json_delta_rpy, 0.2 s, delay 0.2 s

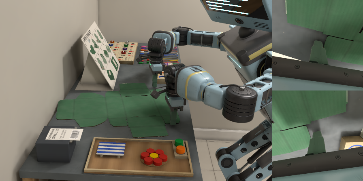R 518 -173 21, 0 -1 -100, 10 -99 1, 0. L 476 229 20, -1 0 -100, 10 -99 0, 0. Base. Camera 673 1438 665, -4 -92 -39, -100 3 2

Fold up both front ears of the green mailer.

{"right": {"position": {"x": 0.2, "y": -0.1, "z": -0.7}}, "left": {"position": {"x": 0.5, "y": 0.0, "z": -1.8}}}
